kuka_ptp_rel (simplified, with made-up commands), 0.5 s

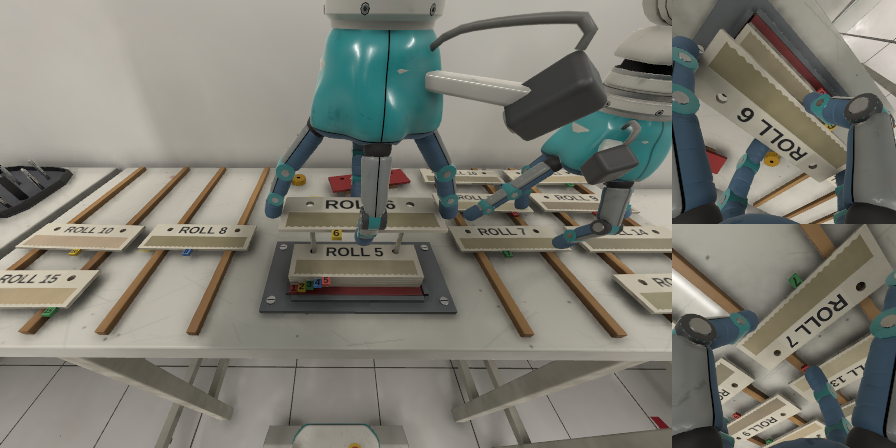R joints 87 65 -105 122 -97 60 -107, 369 -258 47, -1 0 -100, 100 1 -1, 56, tips 0 -35 123, 93 0 111, 0 35 123, -93 0 111. L joints 81 17 -74 105 -100 92 -77, 318 -23 104, 0 1 -100, -100 0 0, 42, tips 0 28 123, 79 0 120, 0 -27 123, -79 0 120. Torso joints 485. Base. Head 0 43. Camera 159 0 234, 73 0 -68, 0 -100 0

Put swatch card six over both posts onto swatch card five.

R: GRIP(56.7)
L: PTP_REL {A1 -0.53, A2 -0.03, A3 -0.63, A4 -0.21, A5 -0.67, A6 -0.52, A7 -0.24}
L: GRIP(27.4)
